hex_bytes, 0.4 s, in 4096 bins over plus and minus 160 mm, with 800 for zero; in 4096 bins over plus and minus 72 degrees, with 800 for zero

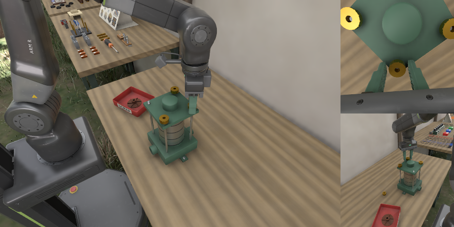R 51 389 436, 0 100 0, 5 0 100, 37. Camera 604, -3 70 72, 100 4 0

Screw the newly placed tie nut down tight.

7F98008067FF7FE8A9FFF
